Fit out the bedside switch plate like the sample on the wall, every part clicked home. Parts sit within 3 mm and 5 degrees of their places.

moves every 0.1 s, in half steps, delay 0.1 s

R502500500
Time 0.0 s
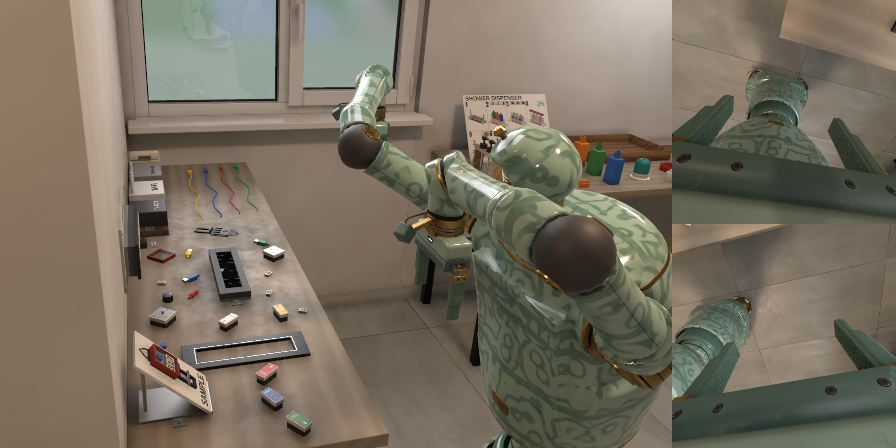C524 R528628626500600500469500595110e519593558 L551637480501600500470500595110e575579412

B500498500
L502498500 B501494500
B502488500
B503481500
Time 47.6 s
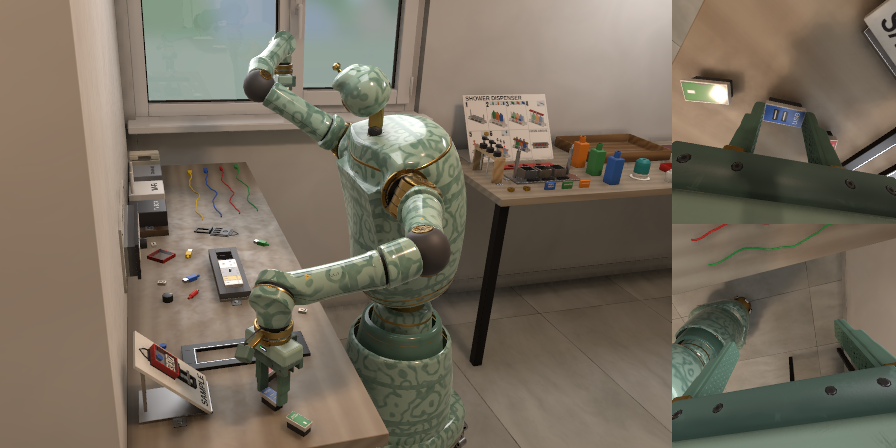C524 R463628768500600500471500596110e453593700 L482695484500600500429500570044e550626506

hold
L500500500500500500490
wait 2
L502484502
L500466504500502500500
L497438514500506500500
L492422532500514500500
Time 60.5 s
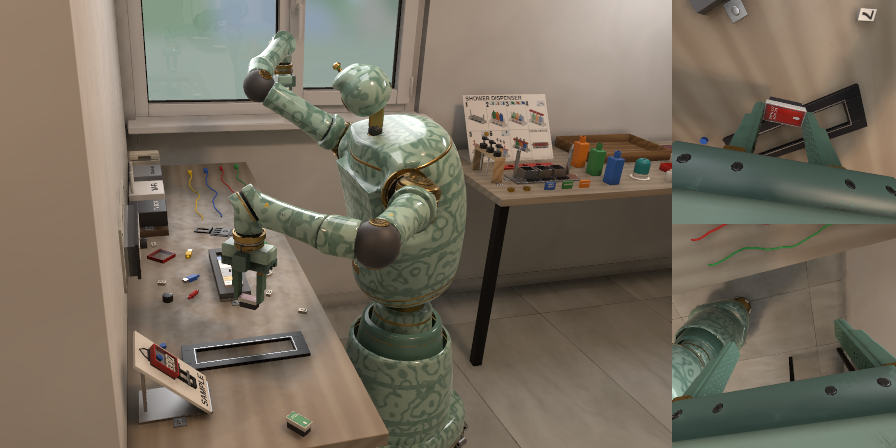C524 R463628768500600500471500596110e453593700 L463680548500600499589499455044e527626511

L469498600502588500500
L469498600500590500500e428506544
L471500598500590500500
L469498598500588502500
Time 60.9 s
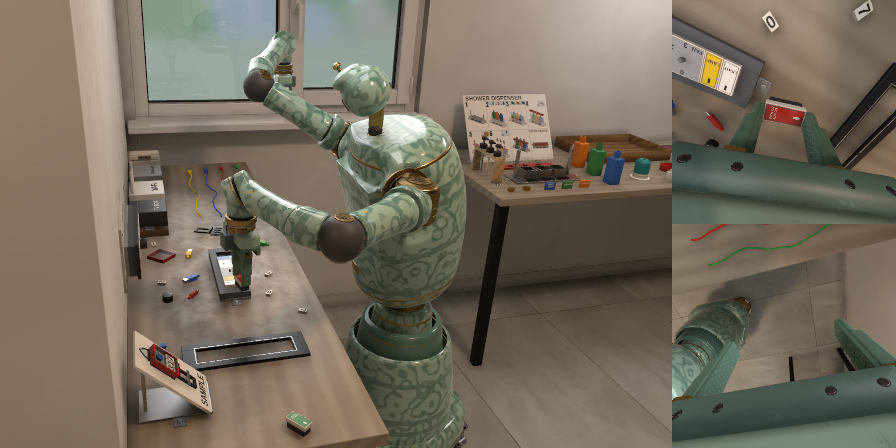C524 R463628768500600500471500596110e453593700 L455680572501600499534499406044e507628522

L469500598500588502500
L469500598500590500500
L471500598500590500500
L469498600500590502500
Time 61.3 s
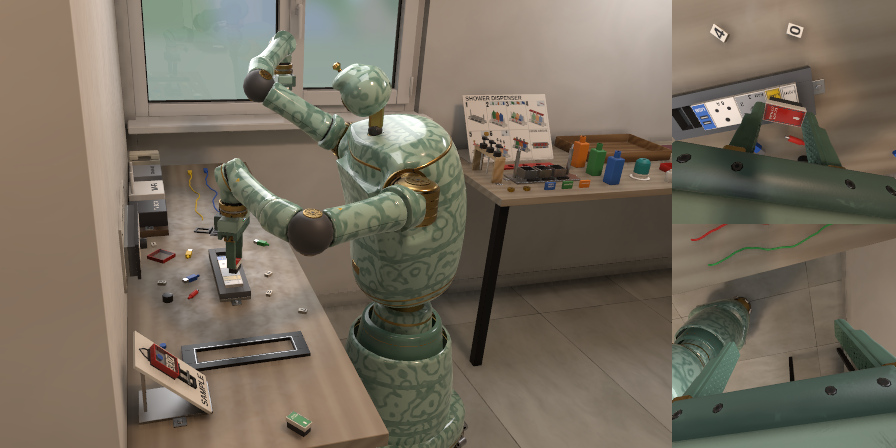C524 R463628768500600500471500596110e453593700 L449680590501600499476499403044e496631533

L469498598500590502500
L471498596500590500500
L472500589500582500500
L474502581500572500500
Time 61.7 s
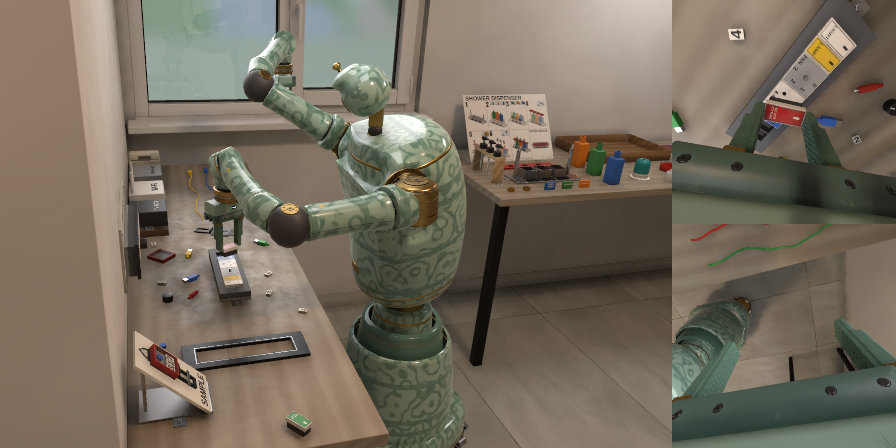C524 R463628768500600500471500596110e453593700 L442680611501600499421500439044e484636551

L481516559502556502500
L488528537502536502500
L493528516500518502500
L498522506
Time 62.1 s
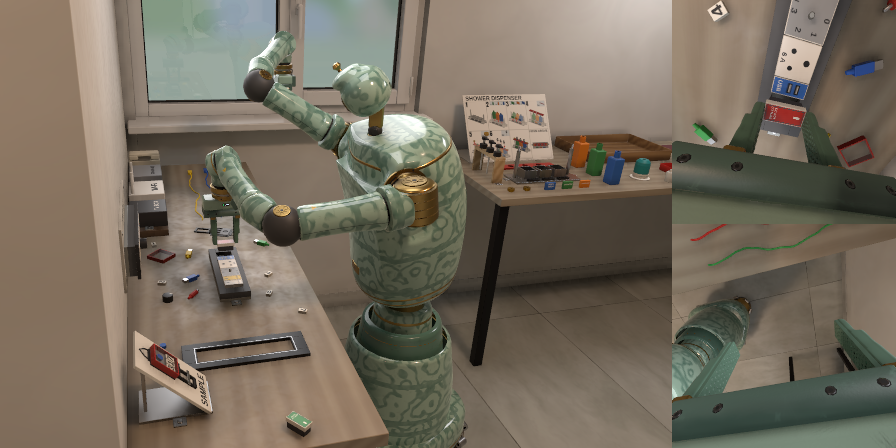C524 R463628768500600500471500596110e453593700 L439684623500600500404500471044e480643565

hold
L502502500500500500500
L500500498
hold
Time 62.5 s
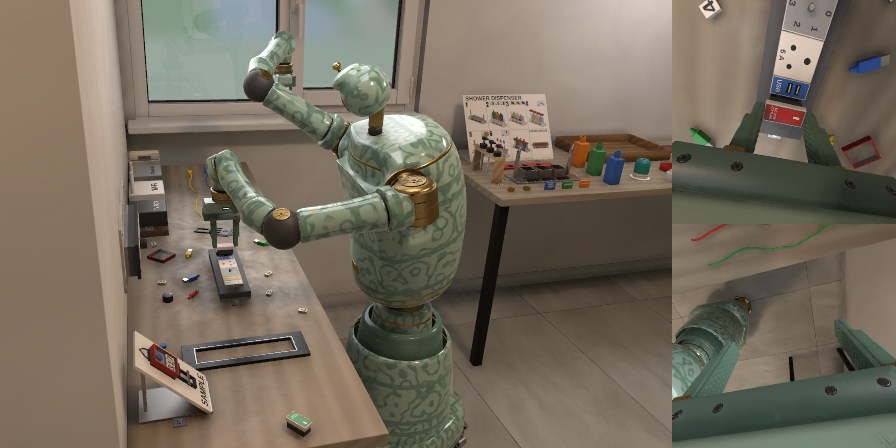C524 R463628768500600500471500596110e453593700 L438686623500600500404500472044e480645566

hold
hold
L500502500
L500510500500502500500
L502516500
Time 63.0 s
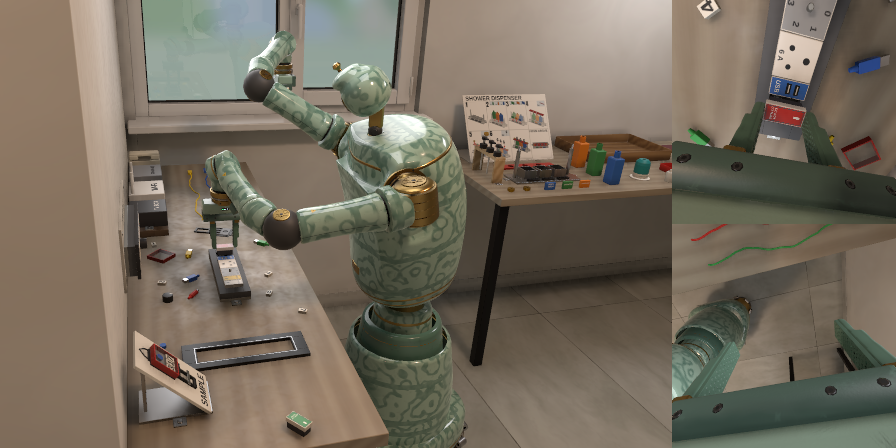C524 R463628768500600500471500596110e453593700 L438687623500600500404500472044e480645566

L502516500
L500516498
L500516500
L500514500
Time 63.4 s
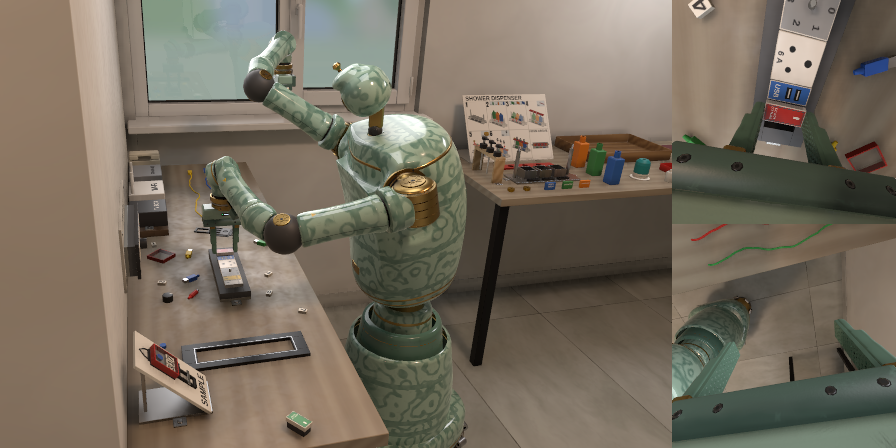C524 R463628768500600500471500596110e453593700 L438690623500600500404500473044e481648567

hold
hold
hold
L500516500
L500524500
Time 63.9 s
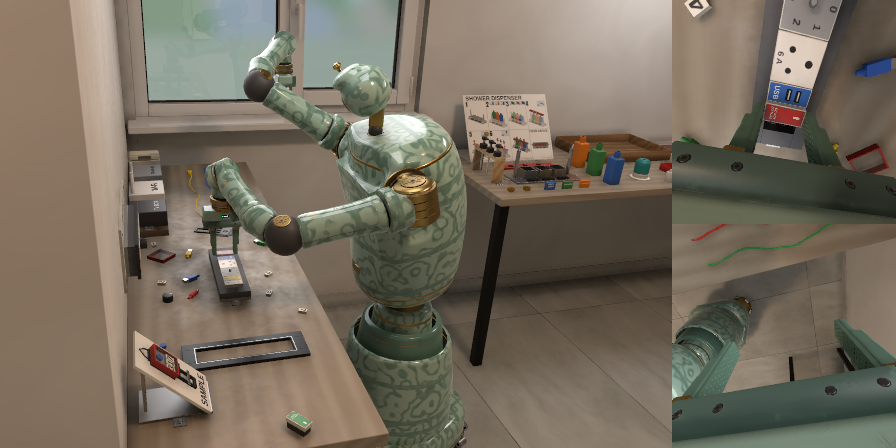C524 R463628768500600500471500596110e453593700 L438691623500600500404500473044e481649567

L500528500
L500528500
L500526500
hold
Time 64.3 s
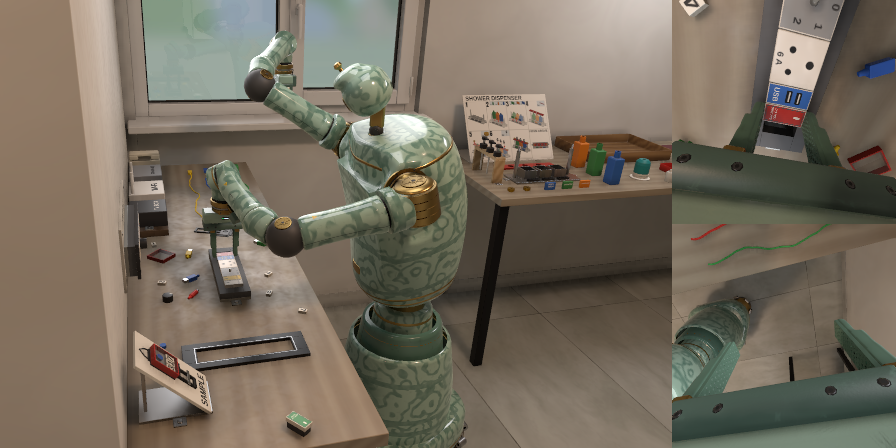C524 R464628768500600500471500596110e453593700 L438693623499600500404499473044e481650567

hold
L500514500
L500504500
L500500500
L500496500
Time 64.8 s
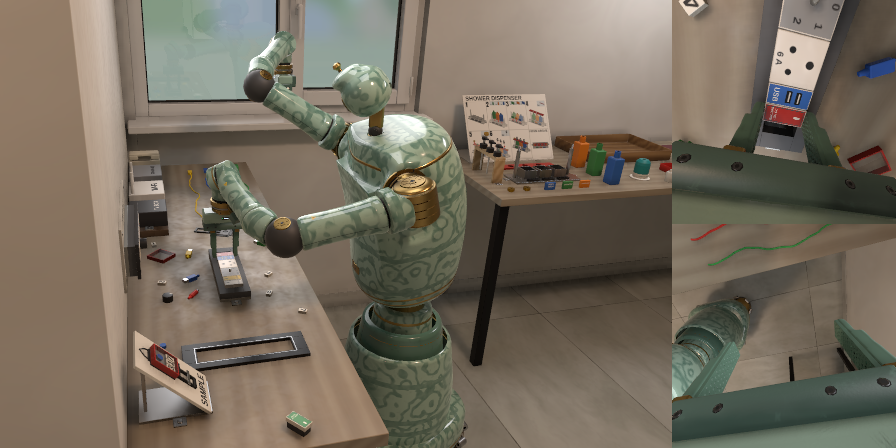C524 R463628768500600500471500596110e453593700 L438693623500600500404500473044e481650567

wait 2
L500494500500498500515
hold
L502496500
hold
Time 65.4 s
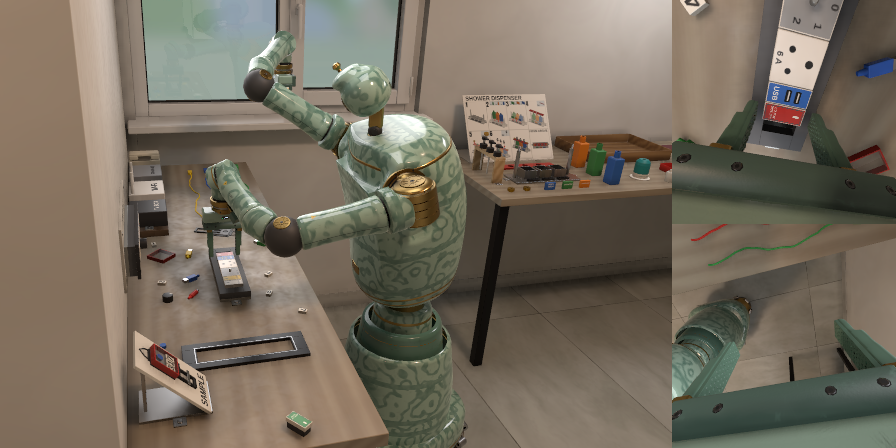C524 R463628768500600500471500596110e453593700 L438692623500600500404500472059e481650567

hold
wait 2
L500484500
L502468496500496500500
L511458475500476500500
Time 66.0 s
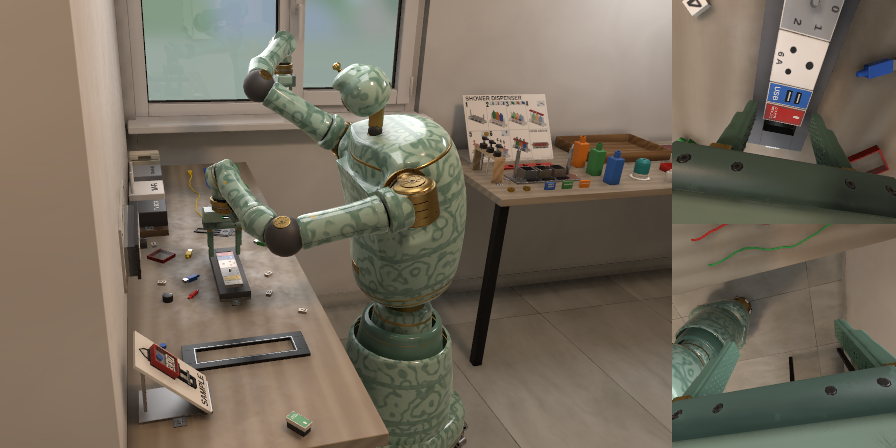C524 R463628768500600500471500596110e453593700 L438691623500600500404500472059e481649567

L521458449500450500500
L528472425502428500500
L534490410502412500500
L535498404502404498500
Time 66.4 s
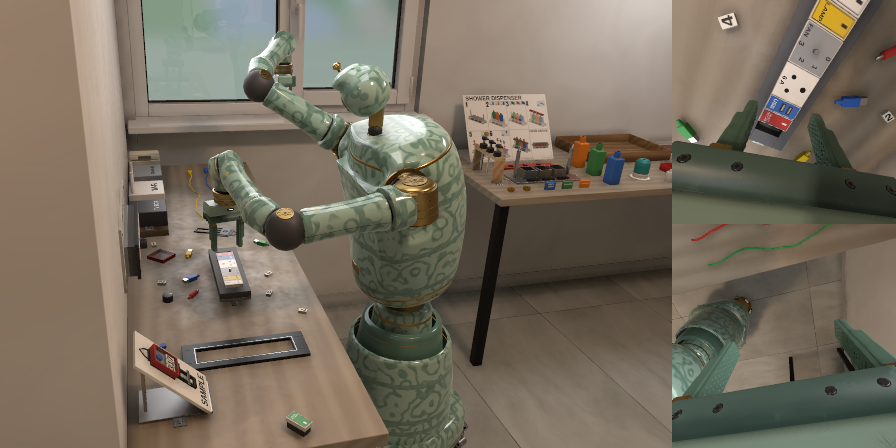C524 R463628768500600500471500596110e453593700 L443683611499600500423499436059e485639550

L535500402500404498500
L535500402500406498500
L537500402500404500500
L537498402500404500500
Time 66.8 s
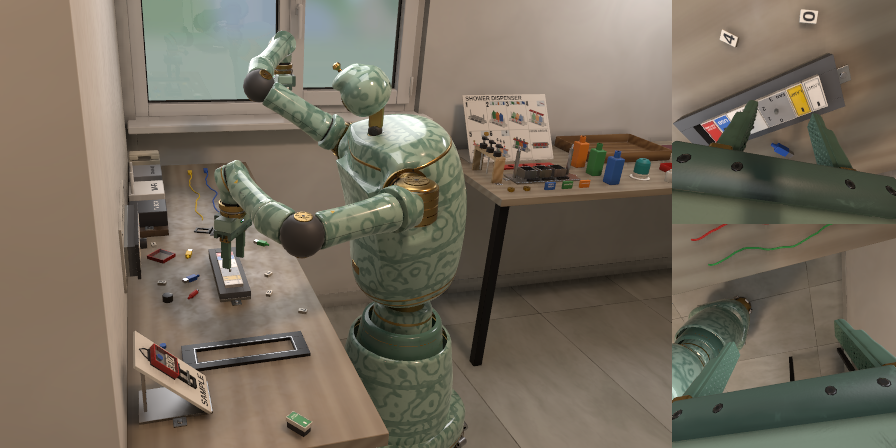C524 R463628768500600500471500596110e453593700 L450683591499600500483500402059e497633532

L537498402500404498500
L535500404502404498500
L535500402502404500500
L537500404500406500500
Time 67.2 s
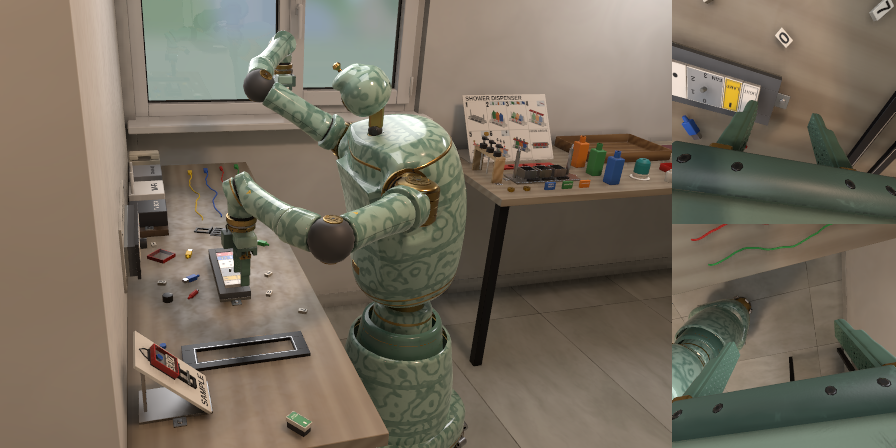C524 R463628768500600500471500596110e453593700 L457683573500600500544500410059e508630521

L537498404500406498500
L535498404500406498500
L535500406500406500500
L535500404500406500500
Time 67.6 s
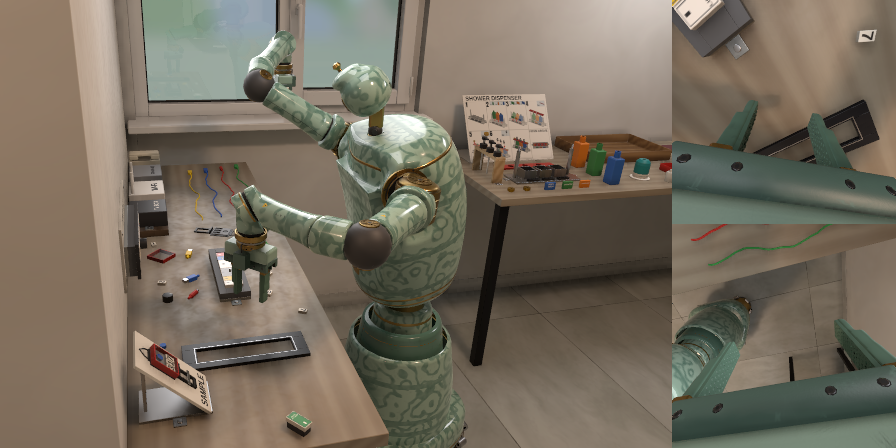C524 R463628768500600500471500596110e453593700 L464683552500600500592500460059e525627512

L535498404500406500500
L535498404500406500500
L535500404500406498500
L535498406500406498500
